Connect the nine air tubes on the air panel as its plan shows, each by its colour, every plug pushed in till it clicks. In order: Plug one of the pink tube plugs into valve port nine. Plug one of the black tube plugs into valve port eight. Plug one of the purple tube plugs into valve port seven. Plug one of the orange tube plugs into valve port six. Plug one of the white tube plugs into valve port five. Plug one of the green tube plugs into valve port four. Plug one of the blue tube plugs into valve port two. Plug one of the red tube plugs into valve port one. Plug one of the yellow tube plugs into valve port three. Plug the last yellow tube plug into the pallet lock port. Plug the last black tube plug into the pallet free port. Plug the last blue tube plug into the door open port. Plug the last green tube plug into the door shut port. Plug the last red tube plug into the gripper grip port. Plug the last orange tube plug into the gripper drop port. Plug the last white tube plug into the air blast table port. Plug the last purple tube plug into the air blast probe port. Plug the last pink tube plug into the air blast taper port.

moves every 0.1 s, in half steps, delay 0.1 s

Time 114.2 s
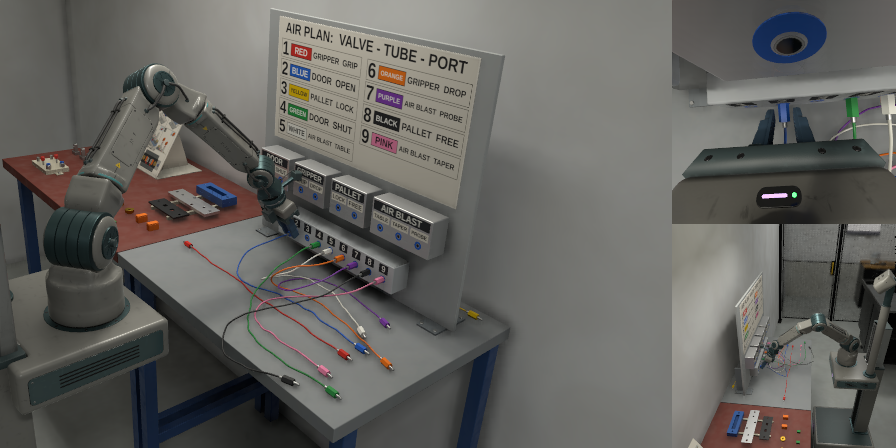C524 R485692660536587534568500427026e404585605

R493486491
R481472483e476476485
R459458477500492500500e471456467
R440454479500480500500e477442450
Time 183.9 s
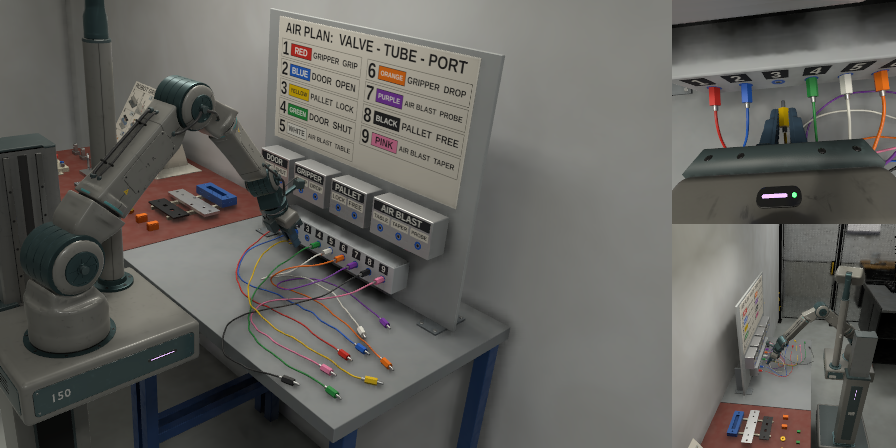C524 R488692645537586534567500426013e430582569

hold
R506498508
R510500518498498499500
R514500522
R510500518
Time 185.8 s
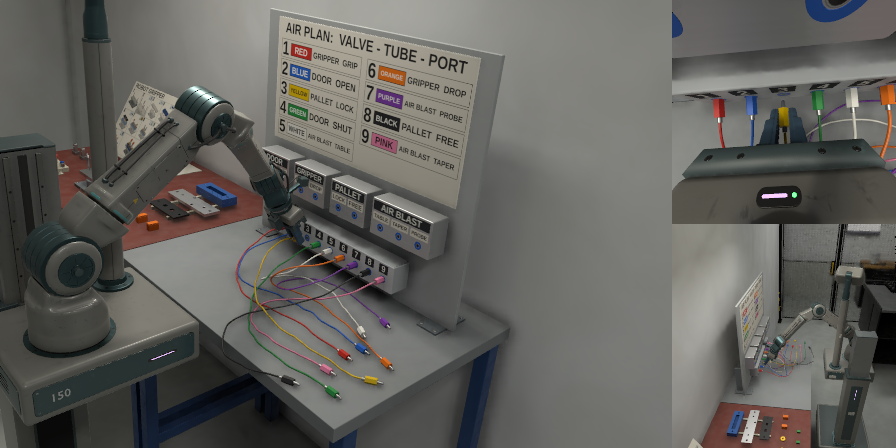C524 R491692649537587534568500426013e442587564

R498500499503500499500e528510480
R497500497506500494500e499494496
R493498495510500489500
R492496493517500483500
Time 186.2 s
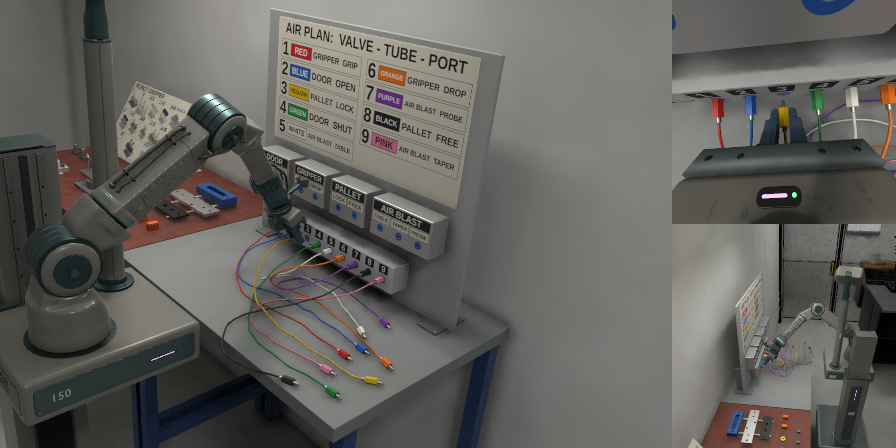C524 R491692648538585535567500426013e447588560

R493496491517500483500
R491496490516500484500
R494498492513502488500
R496500494510502491500
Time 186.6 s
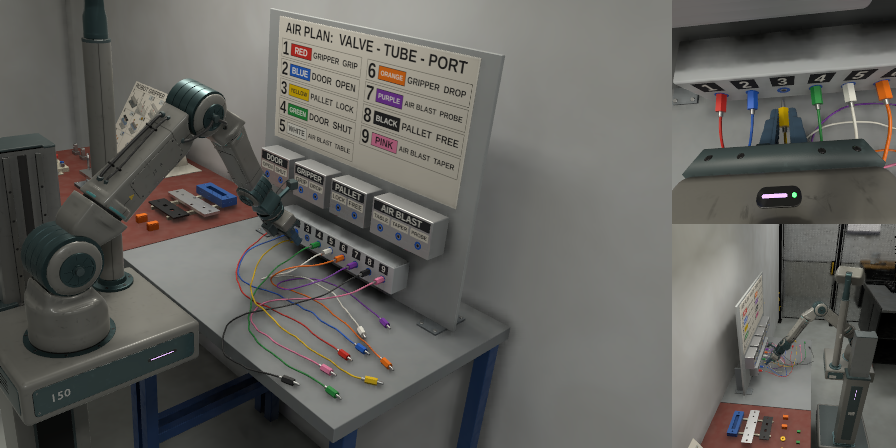C524 R489691647548576544568500426013e436583565

R496498499506500496500
hold
hold
hold
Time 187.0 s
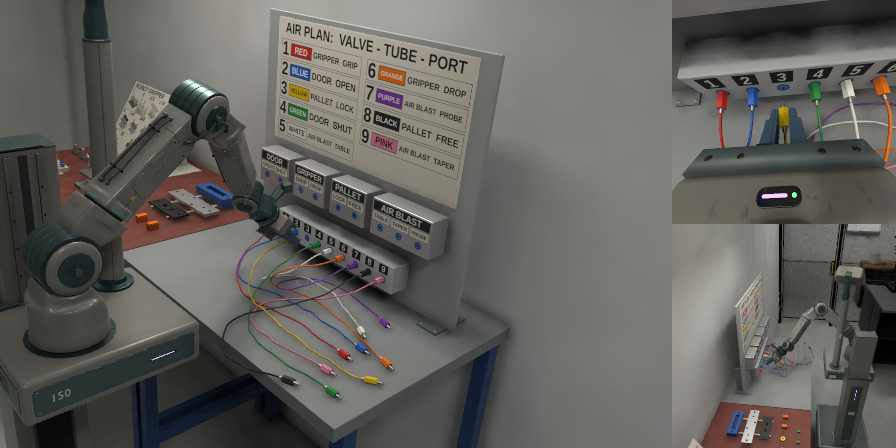C524 R488691646551572547567500426013e438583563

hold
R503500503
R506498506501500498500
R508500507
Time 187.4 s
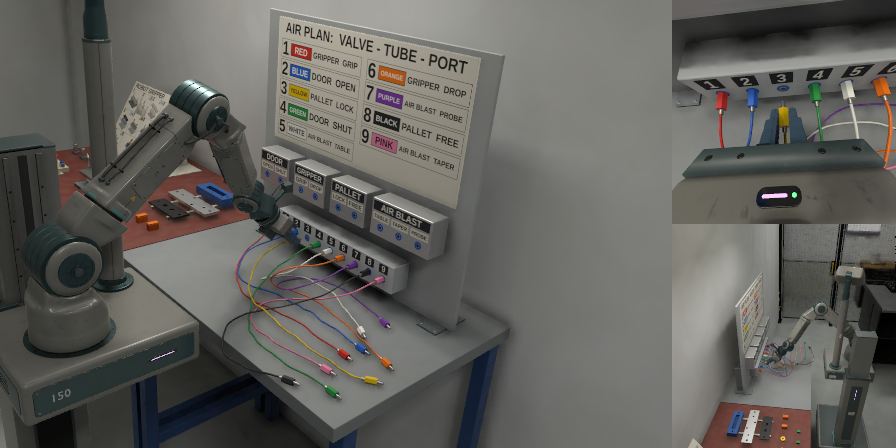C524 R489691647551572547567500426013e439583563

R506500506e492502510
R507500505e492502510
R505498504e495502507
R505500504e499502502
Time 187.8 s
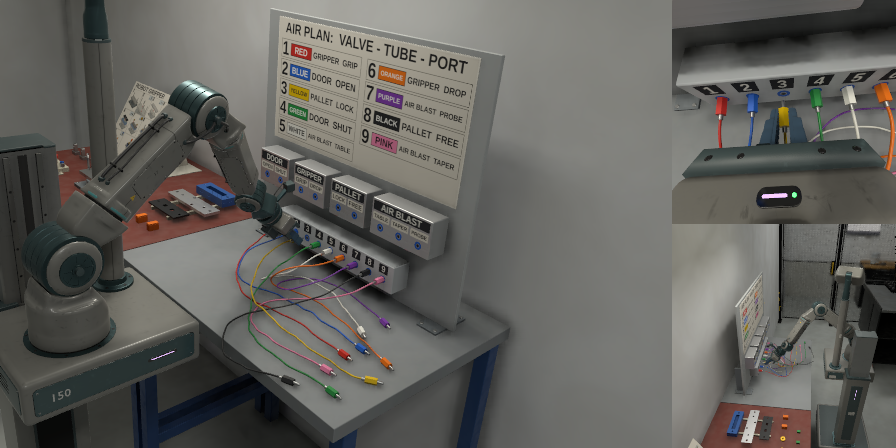C524 R490691648552572547567500426013e438584565

R503500503e501504503
R501500503
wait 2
R502498501
R505498504
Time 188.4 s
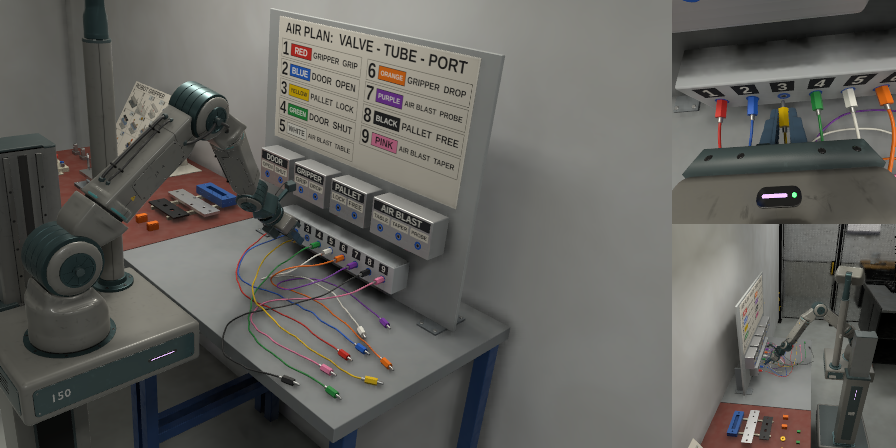C524 R491691649551572547567500426013e438584565

R506500506
R508500507
R508498507
R508498507
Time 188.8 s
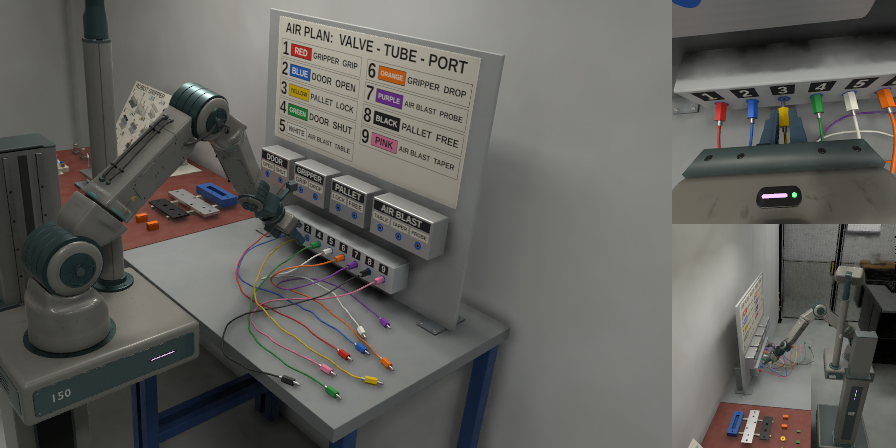C524 R492691650551572547567500426013e438585566

R508500507
R511500510
R514500513
R517500517
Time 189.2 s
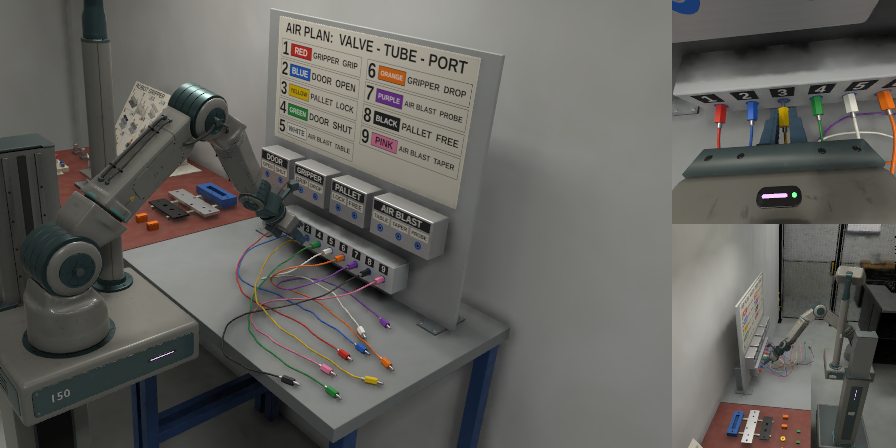C524 R492691650551572547567500426013e438585566

R519500517
hold
R503504503500500500500
R503502503501500498500
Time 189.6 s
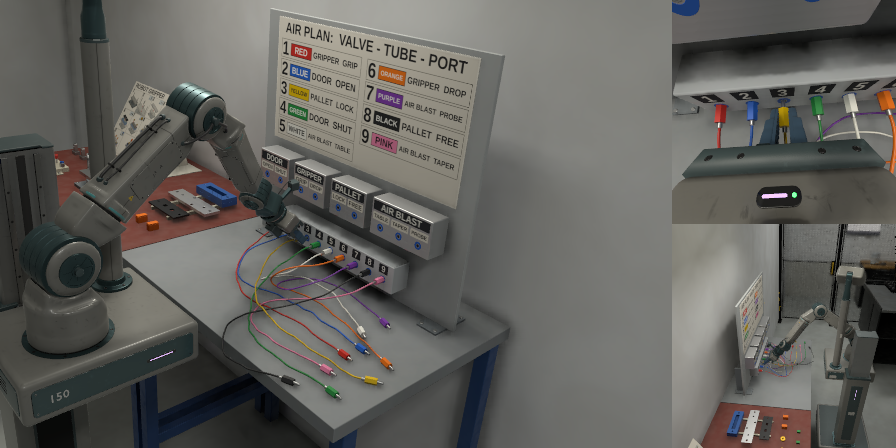C524 R492691650551573546567500426013e437585567

hold
R501498503
hold
hold
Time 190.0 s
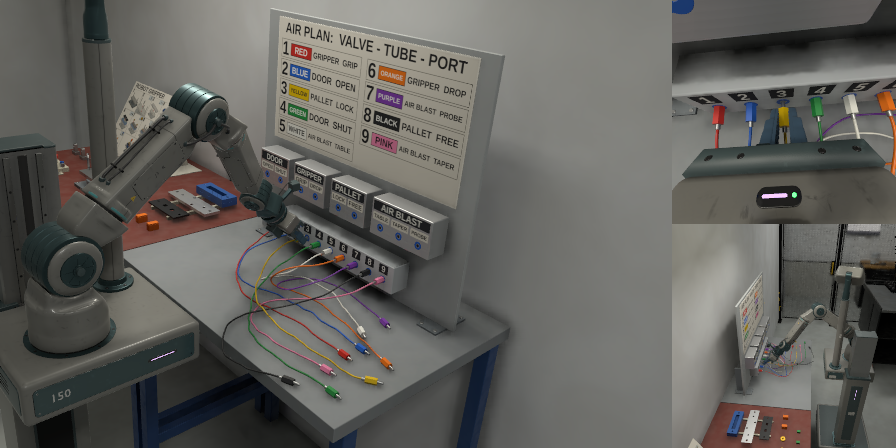C524 R493691650551573546567500426013e438585567

R499496502
R501496504503500499500
R504496508
R507496511
R511496512
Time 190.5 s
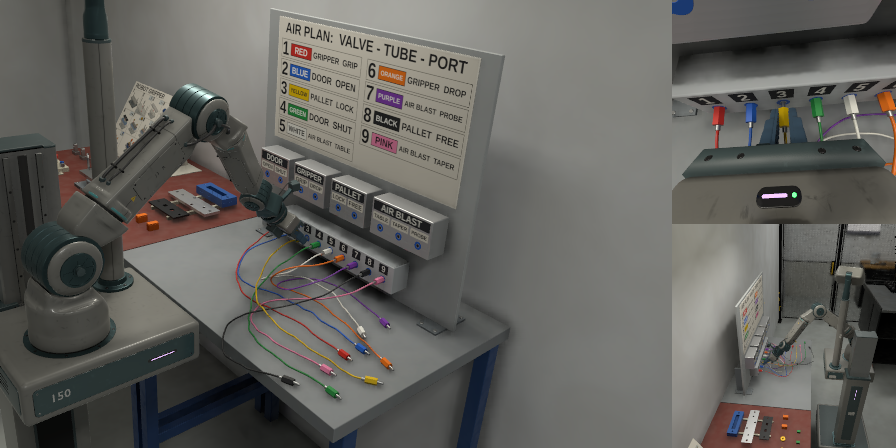C524 R493692650551572546567500426013e438586567

R512496515
R514496515
hold
R512496515
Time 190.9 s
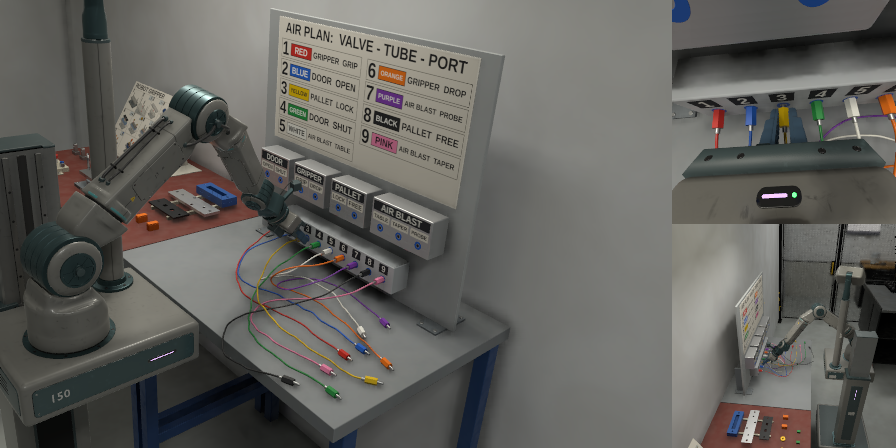C524 R494692651551573546567500426013e438586568

hold
hold
R506496508
R499494504
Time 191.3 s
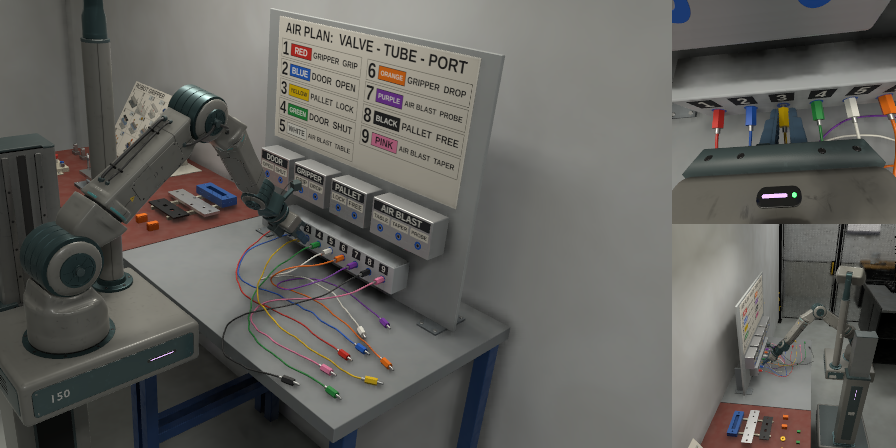C524 R494692651551573546567500426013e437586568

R497494501
hold
hold
R498498499500500500500
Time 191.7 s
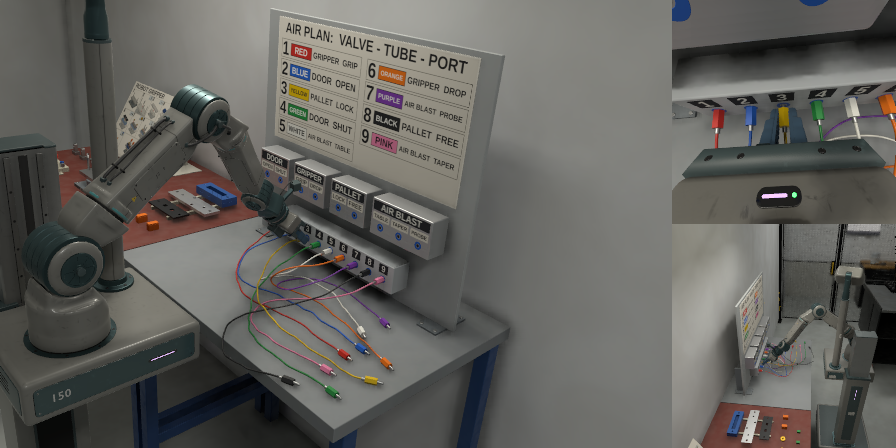C524 R494692651551572546567500426013e438586567

hold
hold
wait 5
R500500500500500500511
hold
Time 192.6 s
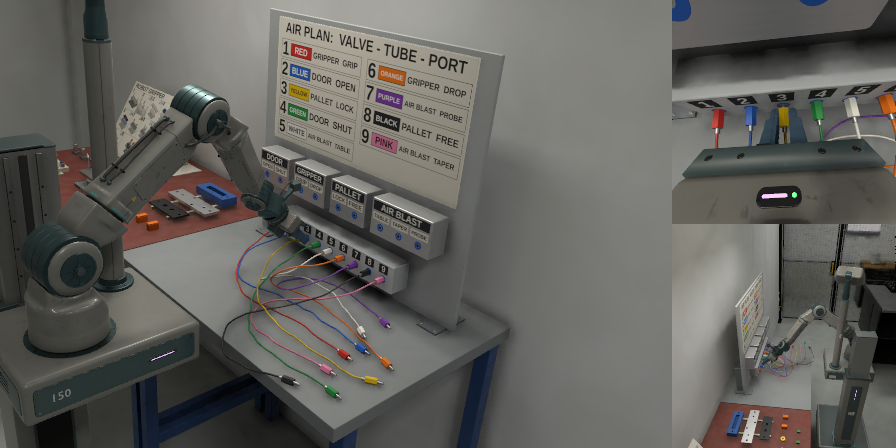C524 R494692651552572546567500426013e438586567

hold
hold
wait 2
R499498497
hold
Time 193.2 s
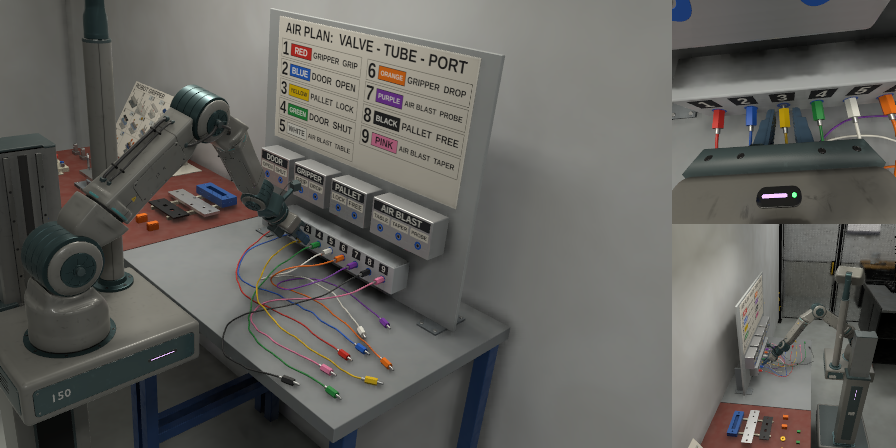C524 R494692651552572546567500426024e438586567

R501498498501498498500
R500500500
hold
hold
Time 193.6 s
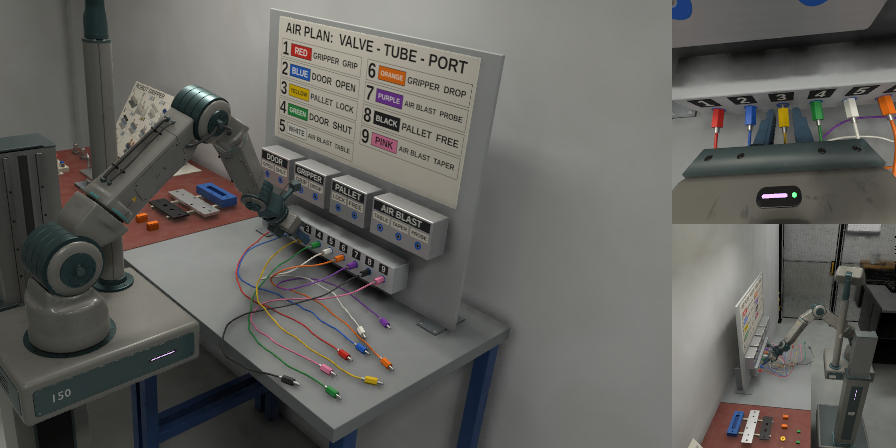C524 R494691651552572547567499426024e439586566

R498500495493502508500e487496506
R498498495488502515500
R494494498485500518500
R493496495483500519500
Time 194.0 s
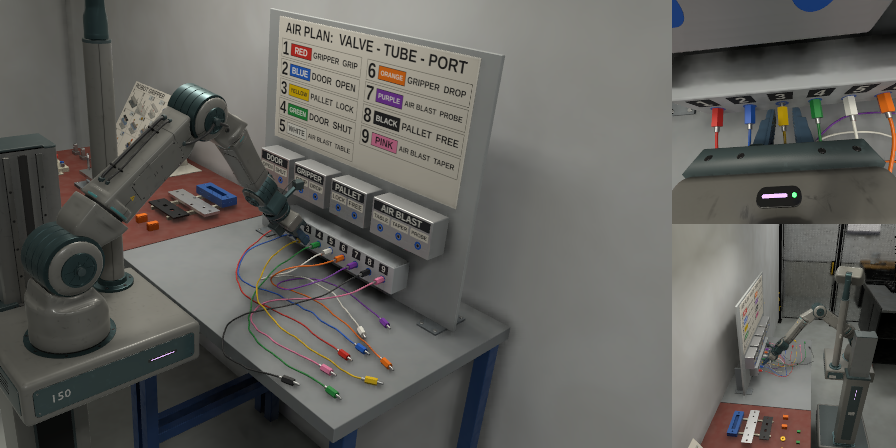C524 R493691651547577543567500426024e437586567

R493500491480500521500
R494502494487498514500
hold
hold
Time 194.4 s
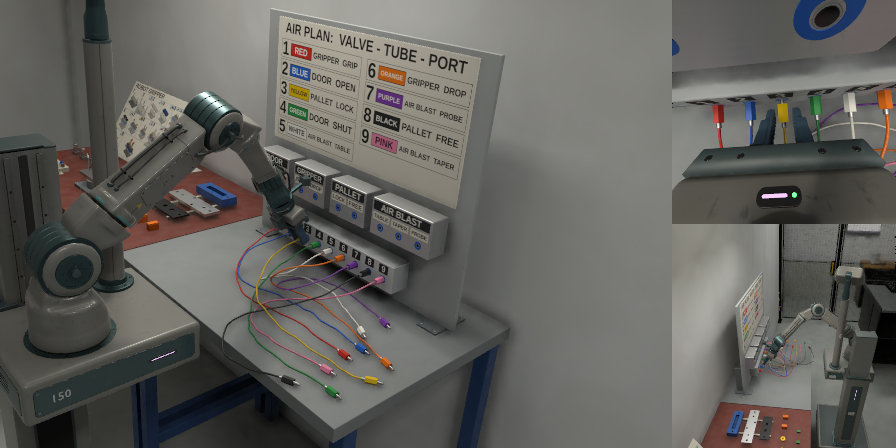C524 R492691649538586534567500426024e445588562

hold
R500500500500500500476
R500498500
hold
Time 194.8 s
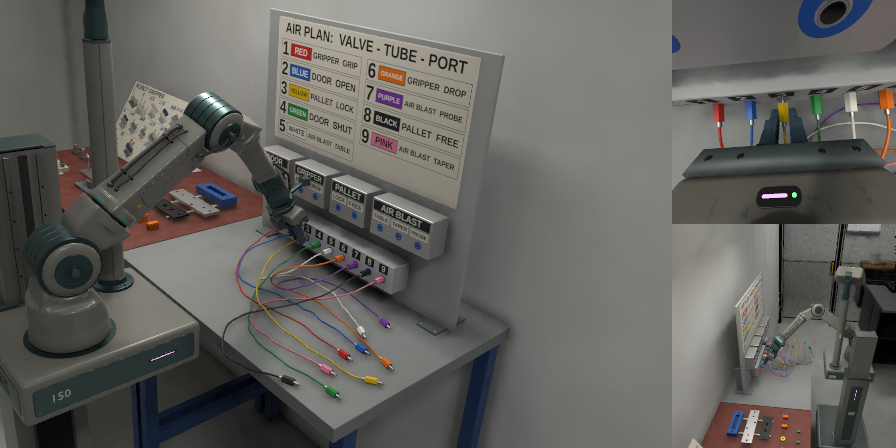C524 R492691650538586534567500426013e445589562

hold
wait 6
R502496501
R503496503
R508496507
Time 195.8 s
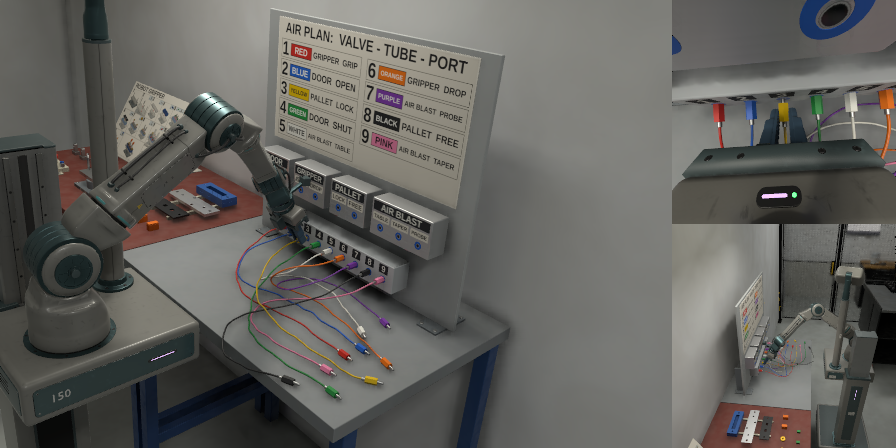C524 R492691650537586534567500426013e446589562

R511498510
R512498513
R514498513
R516498516
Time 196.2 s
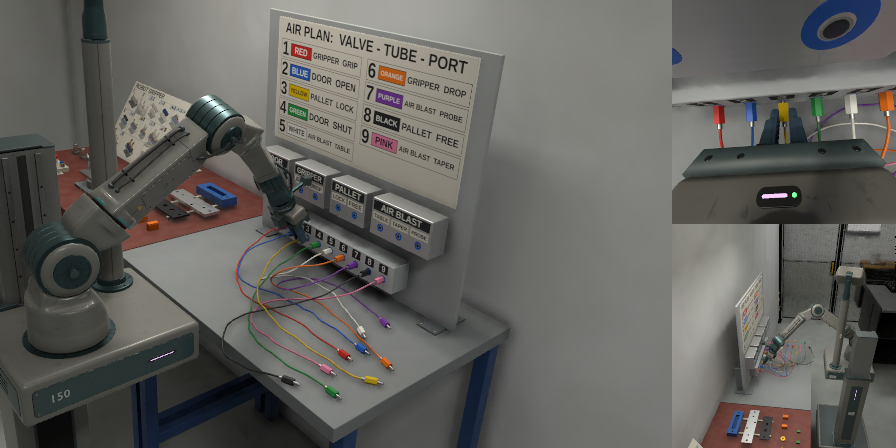C524 R493691650537587533567500426013e447590562

R516498516
R516496516
hold
hold
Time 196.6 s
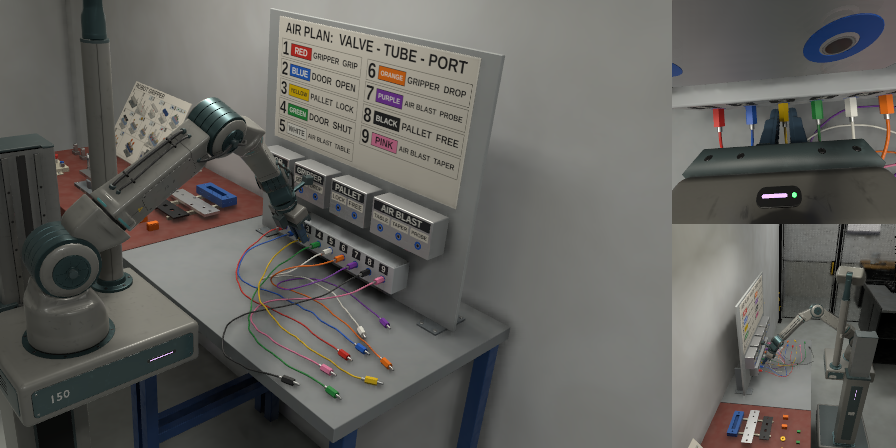C524 R493691651536587533567500426013e448591562

R506498506
R498498499
R497498497
hold
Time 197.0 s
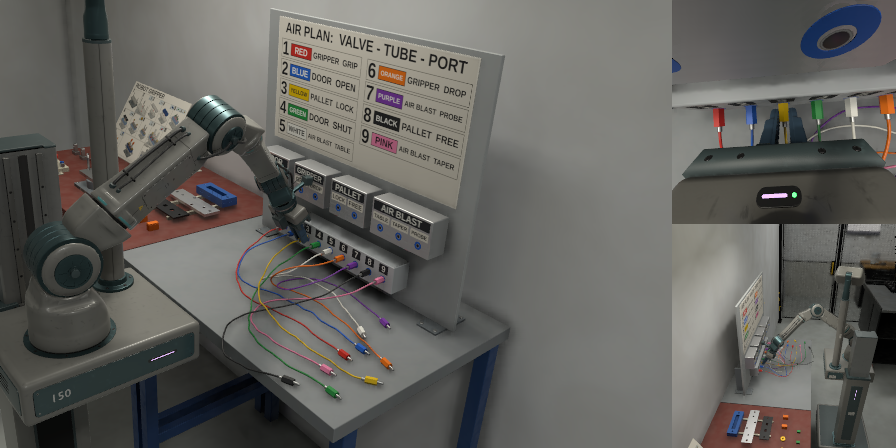C524 R493691651537586534567500426013e447590562

hold
R498498499
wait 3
R499498497500500500513
hold
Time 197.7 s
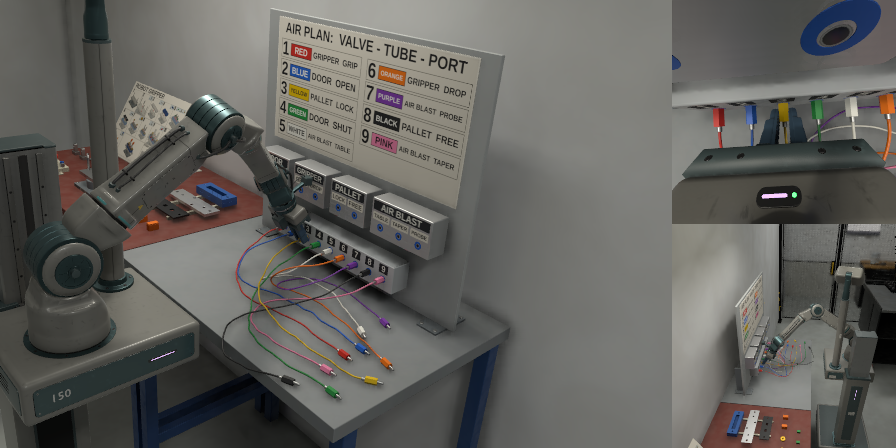C524 R493691651538586534567500426013e446590562

hold
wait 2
R500500500
R497496497
R487482489
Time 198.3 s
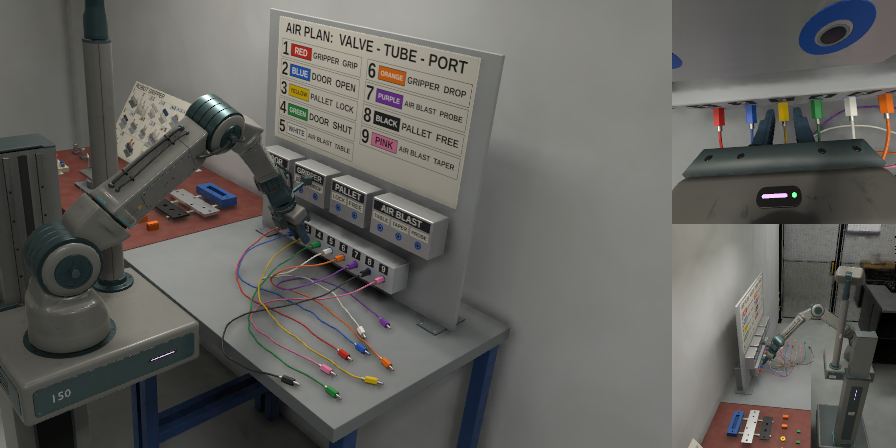C524 R493691650538586534567500426026e446590562

R478466473
R475450449502504501500
R484452425500508500500
R506464405500516500500
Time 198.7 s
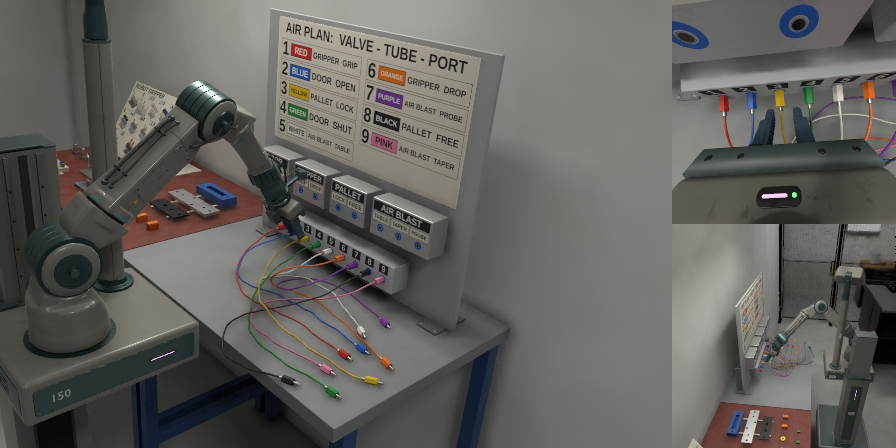C524 R489684644538586534566501425026e443583558

R526484395500522500500
R541498389500526500500
R545504389499528502500
R547506389499530502500
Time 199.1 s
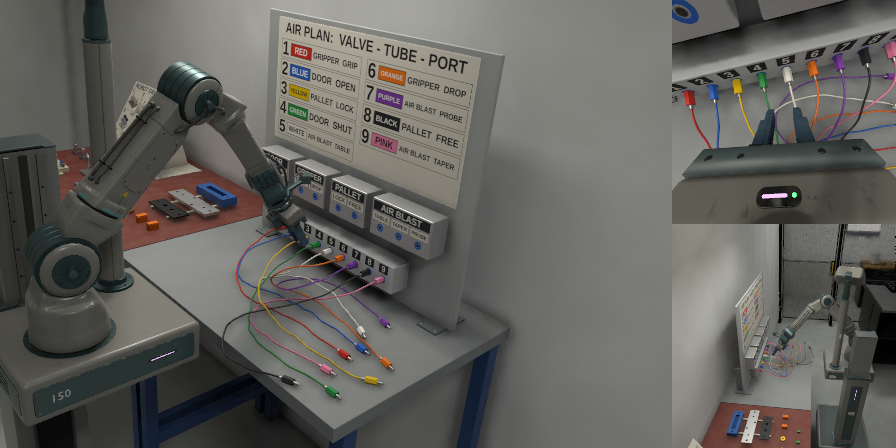C524 R494681623543586528554501416026e437572549

R549506390500532500500
R547506389500532500500
R545506389500530500500
R548506387499530502500e507490467
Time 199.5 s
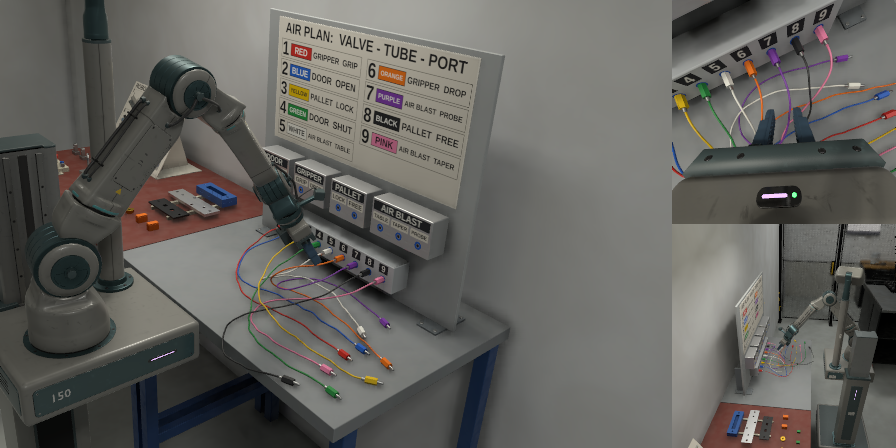C524 R504682600548586519535501406026e435568544

R547506389499530502500e511494468
R547504389500530500500e511496470
R545506391498530499500
R545506391498530499500
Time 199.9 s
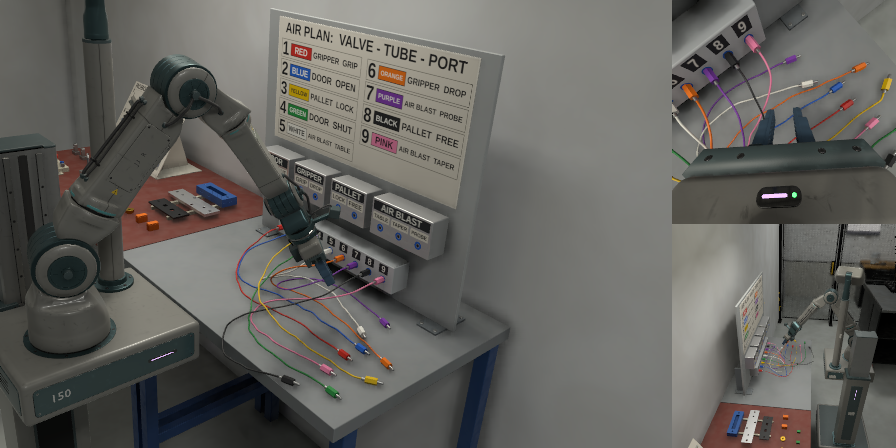C524 R513683578550586509515501401026e436566537

R546508391500530500500
R545512391500530500500
R545518391500532500500
R544526392500530500500
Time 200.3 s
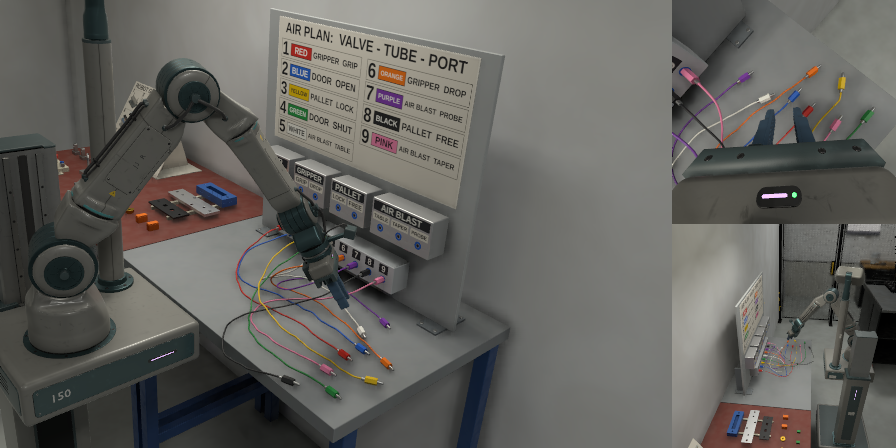C524 R522685555551586498494501400026e439567533

R543534396500528500500
R540542404499522502500
R535546417499516502500
R527546433500510500500
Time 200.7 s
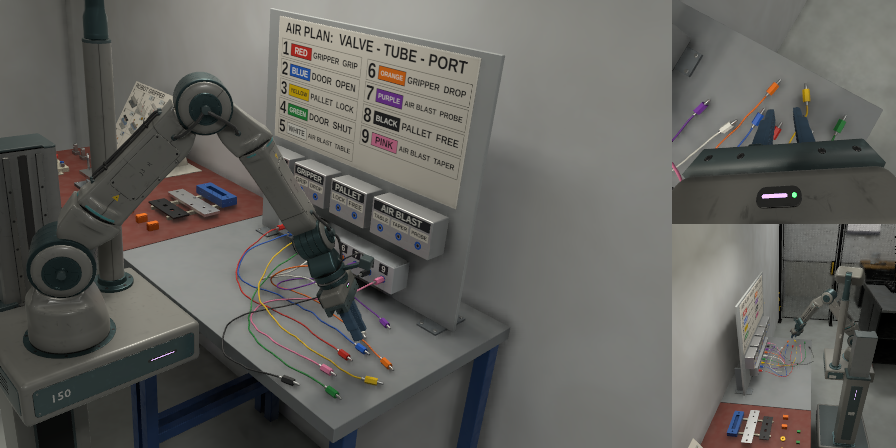C524 R530693535548587489476501403026e446571530

R521542452
R513532469
R509520480
R503508491
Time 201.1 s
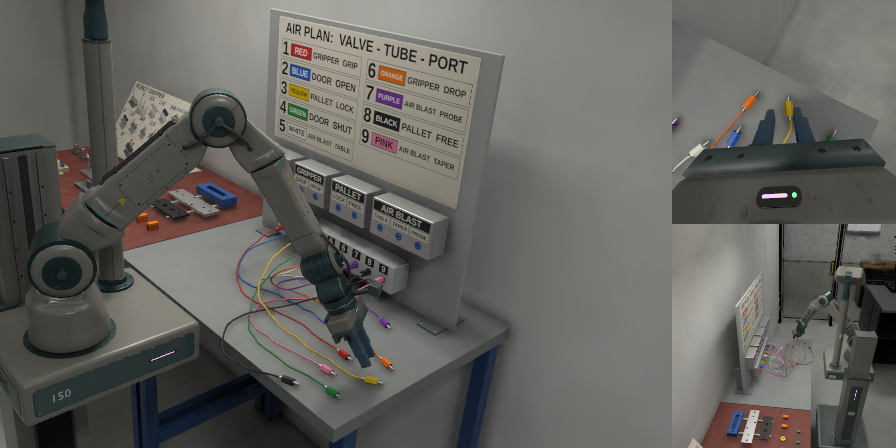C524 R534701526548587487473501404026e453578531

hold
hold
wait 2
R503510497
R506522494
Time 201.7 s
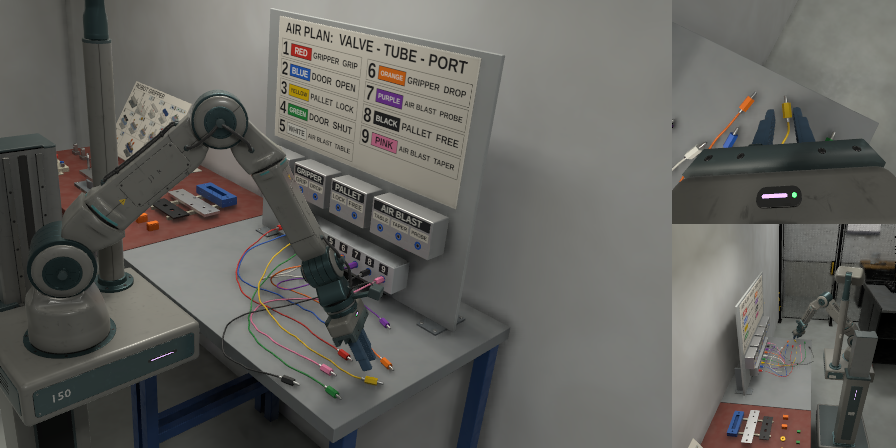C524 R534701525548587487473501404026e453579532

R506534494498498499500
R506538494
R503532499
R503524499500500500500
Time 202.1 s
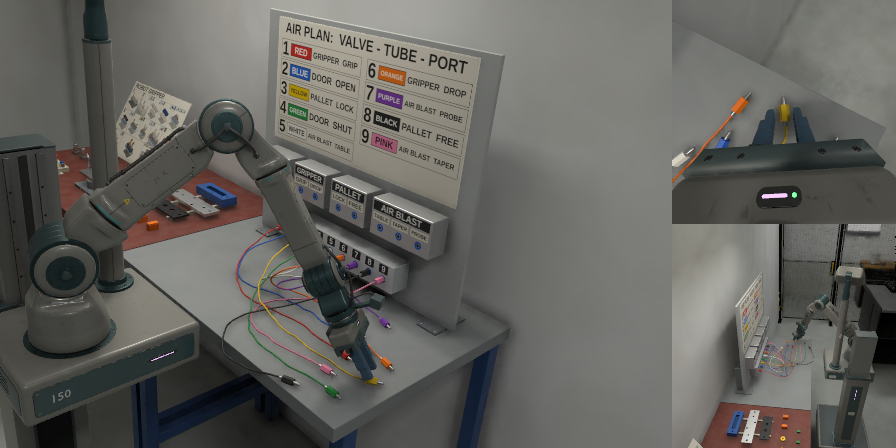C524 R535707524549586487474500403026e455585541

R501514498
R500508500
R500506500
R500506500e500508511
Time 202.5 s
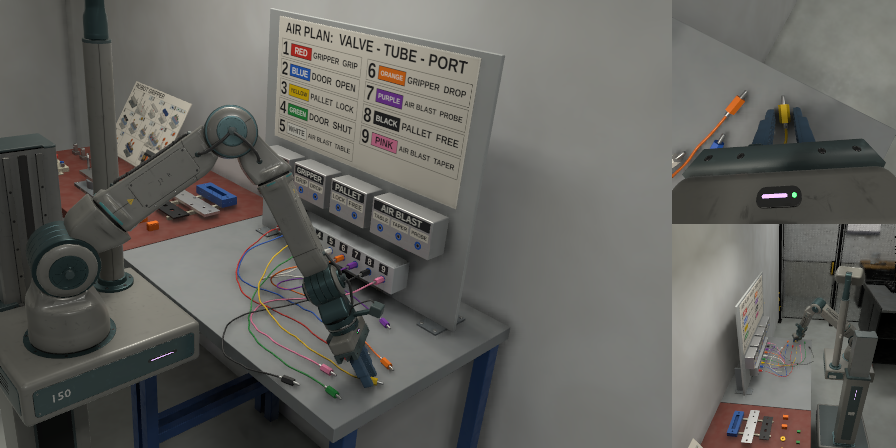C524 R536711524549586487474500403026e456589546

Re501508509
hold
hold
R500506500499500502474
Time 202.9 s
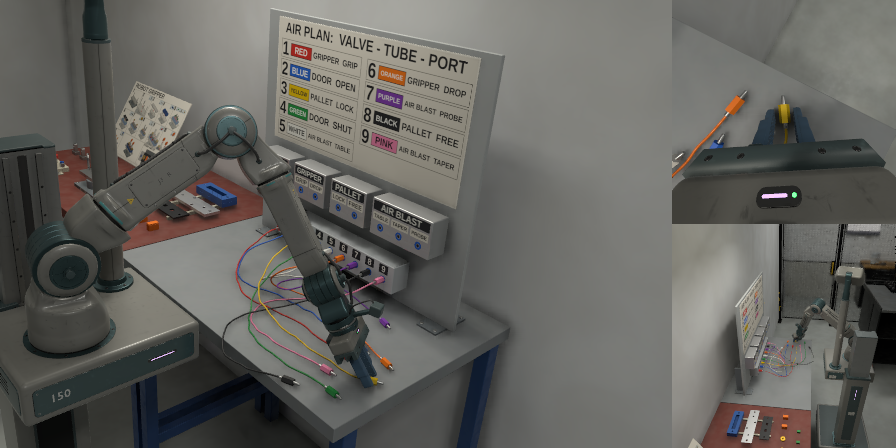C524 R536711524549586487474500403026e456589547

R500504500
hold
hold
hold
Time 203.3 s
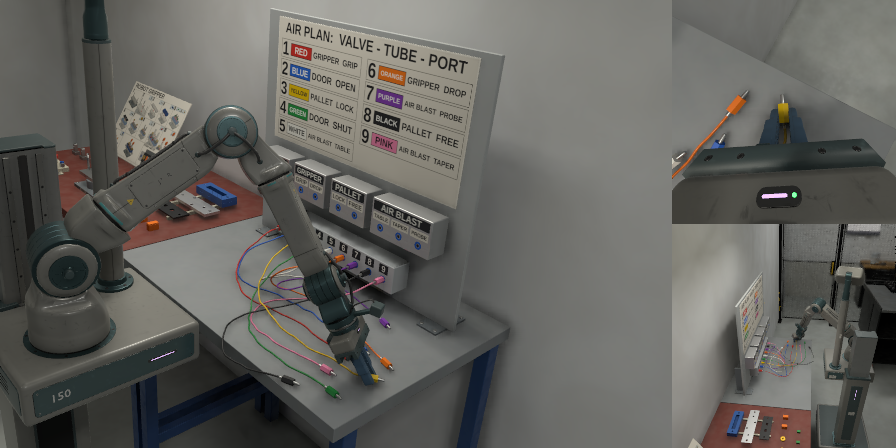C524 R536711524549586487475500403013e456588545

hold
R494488498
R490470503
R487442512
R483420517
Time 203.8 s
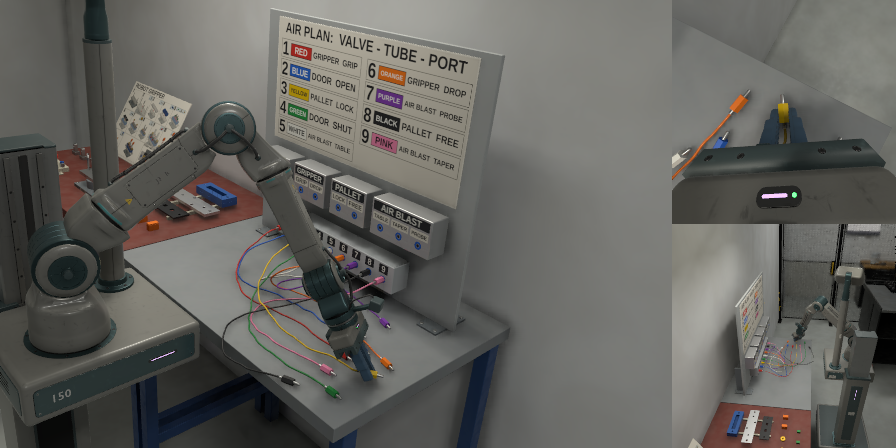C524 R535707525548587487474499403013e456585542

R481402519
R478396522
R477398524
R479404522
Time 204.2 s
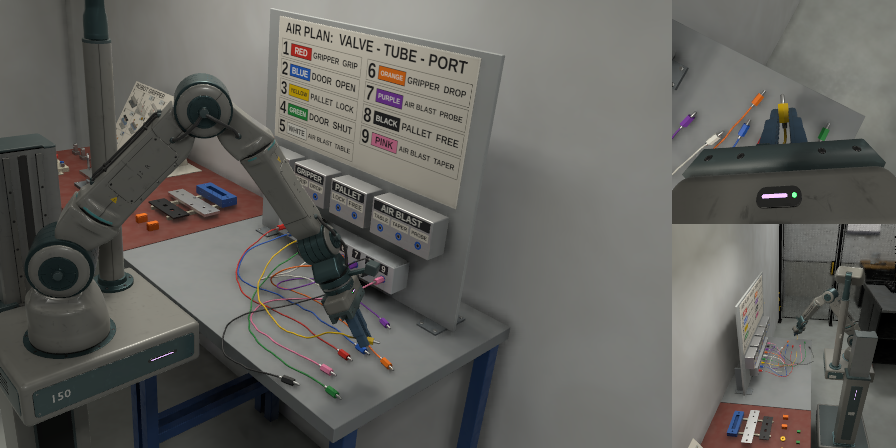C524 R531688529549586487474500403013e447571524

R483420517
R487434514
R490454509
R494468506
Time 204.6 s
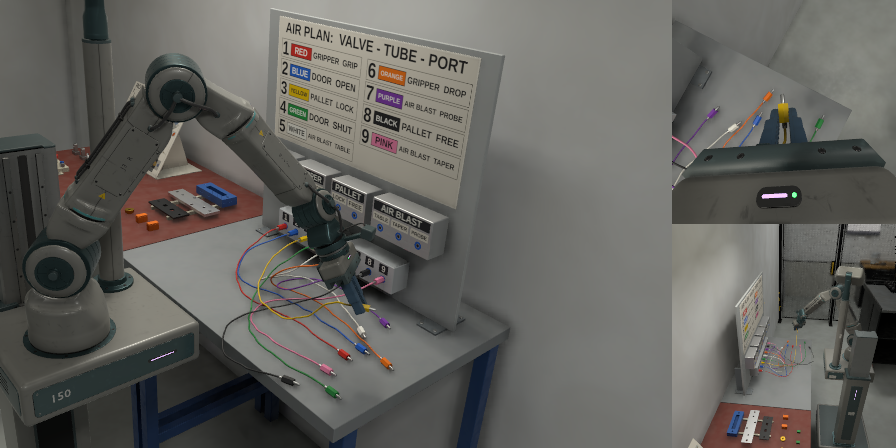C524 R528672532548587487474500403013e437563518

R497484503
hold
hold
hold
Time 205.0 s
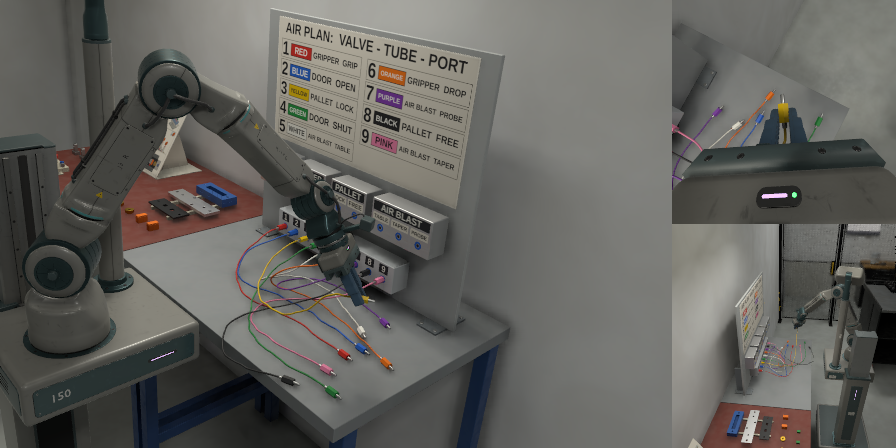C524 R527669533548587487474500403013e435561517

hold
hold
R500502500
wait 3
R499500502500498500500
R496498511500496500500
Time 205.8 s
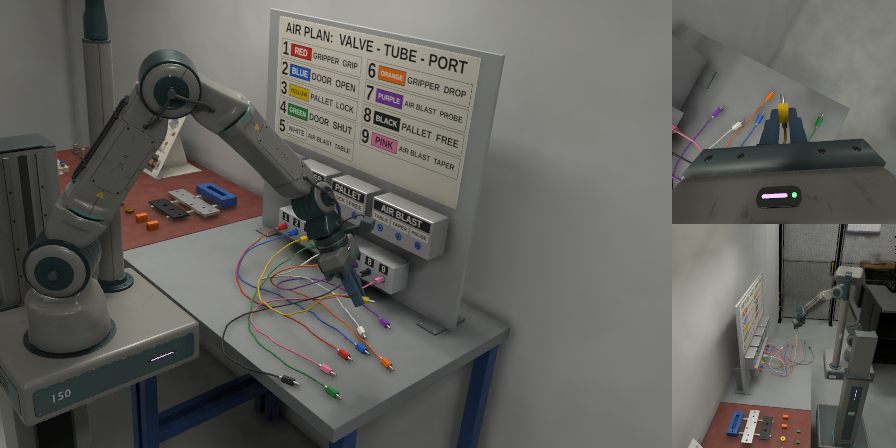C524 R527669533548587487474500403013e435561517

R490494528500490500500
R482488553500482500500e483492517
R474482576500472500500e473488529
R464478598500466500500e467486535
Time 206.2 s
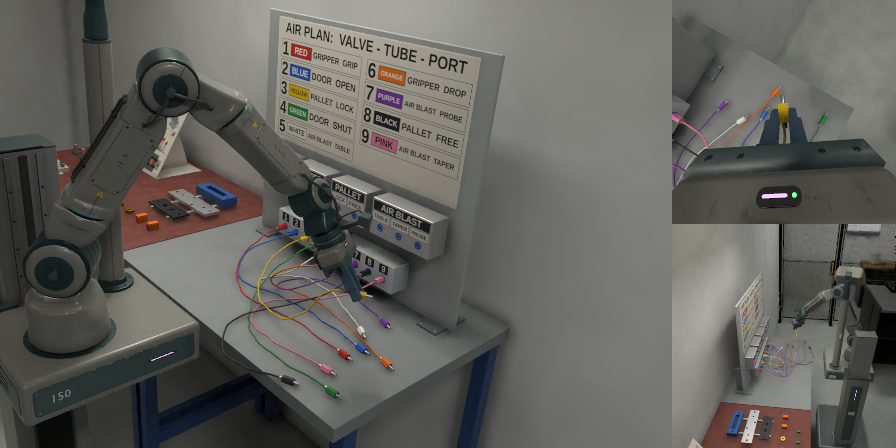C524 R526668538549587490481500402013e433561518

R453474615500458500500e460484537
R439470631500452500500e453484537
R428464640502446501500e449484531
R420462639502446501500e449486525
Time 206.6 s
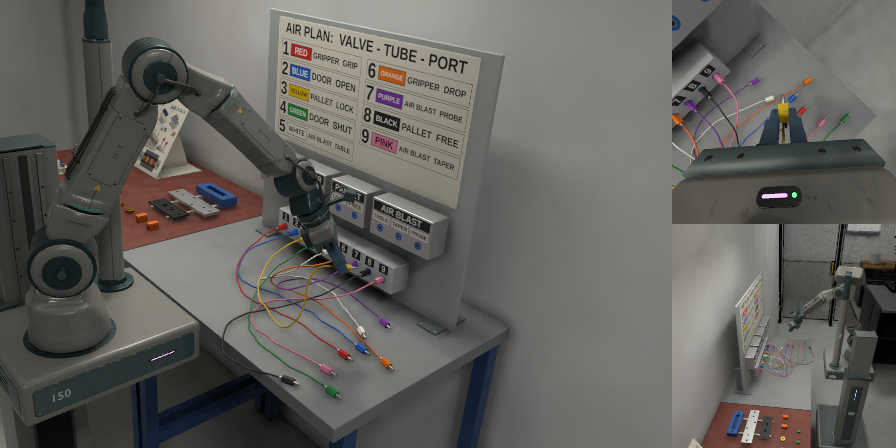C524 R517663561550586504509500400013e426557526

R417462630502448501500e453486520
R415464621500450500500e456488516
R418464607500452500500e462490512
R423466592500458500500e465492509
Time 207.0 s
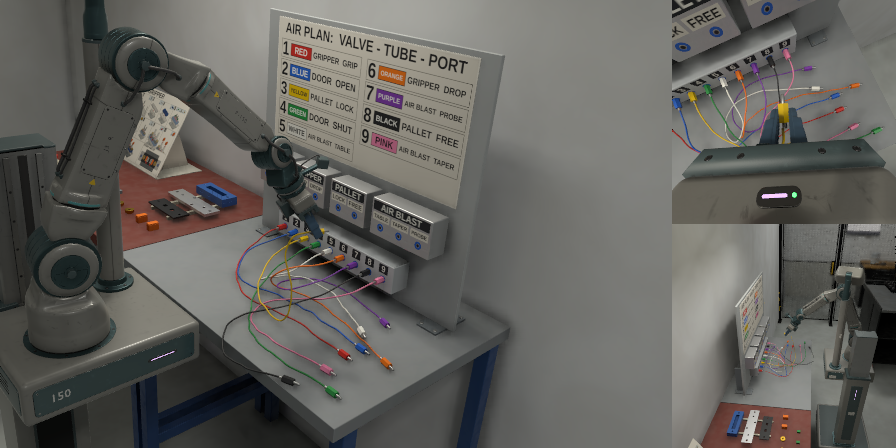C524 R501656588545586522544500410013e416555531

R434472572499466502500e473494505
R449480554499474502500e482496504
R469488534502482501500e489498502
R485494514502492501500
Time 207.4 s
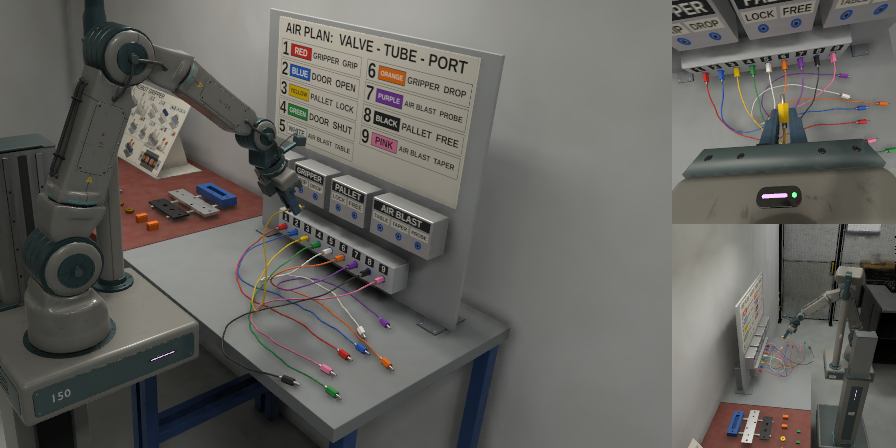C524 R487650604538587532565499424013e410553532

hold
hold
hold
hold
